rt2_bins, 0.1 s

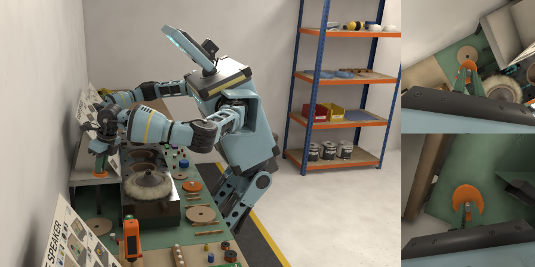R 623 -336 50, -1 1 -100, -70 71 1, 13. L 603 404 262, 21 -15 -97, -64 -77 -2, 13. Base. Camera 556 1639 835, -23 -91 -34, -97 24 3

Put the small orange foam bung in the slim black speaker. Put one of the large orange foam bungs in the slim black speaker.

0 128 128 128 128 128 128 231 123 112 139 128 129 120 232 128 128 128
